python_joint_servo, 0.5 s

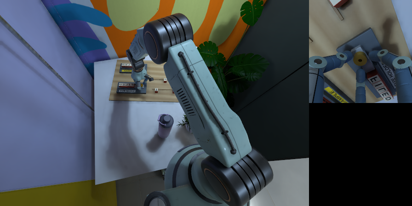R joints -18 57 80 -3 39 -85, 550 179 809, -1 -1 -100, -25 97 -1, 34, tips 0 -25 147, 22 12 147, -22 13 146. Torso joints 313. Base. Head -12 63. Camera 31 197 1545, 44 -9 -89, -21 -98 0
arm.servo_j([-0.307, 0.990, 1.402, -0.048, 0.678, -1.481])
arm.gripper.move(0.034)
arm.move_thumb(0.000, -0.025, 0.147)
arm.move_index(0.022, 0.012, 0.147)
arm.move_middle(-0.022, 0.013, 0.146)
torso.move(0.313)
base.move(0.000, 0.000, 0.000)
head.move(-0.211, 1.102)

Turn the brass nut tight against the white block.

arm.servo_j([-0.307, 0.989, 1.405, -0.047, 0.673, -2.677])
arm.move_thumb(0.000, -0.025, 0.146)
arm.move_index(0.022, 0.013, 0.146)
